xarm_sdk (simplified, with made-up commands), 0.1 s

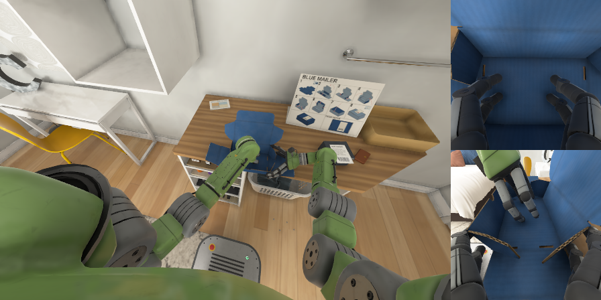R 564 -130 30, -4 91 -41, 100 5 0, 126, tips 19 -87 138, 18 94 134, -18 80 143, -18 -81 142. L 563 -10 26, 42 2 -91, 6 -100 0, 79, tips 18 48 147, 18 -47 146, -18 -49 146, -18 46 146. Base. Camera 99 -33 718, 57 17 -80, 24 -97 -3
right.set_servo_cartesian([564.4, -130.4, 29.6, 180.0, -65.9, 92.8])
right.set_gripper_position(850)
right.move_thumb(18.6, -87.2, 138.4)
right.move_index(18.4, 94.4, 133.6)
right.move_middle(-18.4, 80.0, 143.4)
right.move_ring(-18.4, -81.3, 142.0)
left.set_servo_cartesian([563.1, -9.7, 25.5, 179.8, -24.9, 3.3])
left.set_gripper_position(536)
left.move_thumb(18.5, 48.0, 146.9)
left.move_index(18.4, -47.5, 146.3)
left.move_middle(-18.4, -49.4, 146.2)
left.move_ring(-18.4, 45.7, 146.4)
base.move(0.0, 0.0, 0.0)

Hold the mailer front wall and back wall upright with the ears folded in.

right.set_servo_cartesian([564.7, -120.1, 27.8, 180.1, -65.9, 93.2])
right.move_thumb(18.6, -76.5, 143.5)
right.move_index(18.4, 82.6, 140.0)
right.move_middle(-18.4, 64.1, 148.8)
right.move_ring(-18.4, -68.9, 146.5)
left.set_servo_cartesian([561.3, -7.1, 7.0, 179.8, -24.7, 3.3])
left.set_gripper_position(539)
left.move_thumb(18.5, 48.2, 146.9)
left.move_index(18.4, -47.8, 146.3)
left.move_middle(-18.4, -44.9, 148.2)
left.move_ring(-18.4, 52.4, 147.4)
base.move(0.0, 0.1, 0.0)
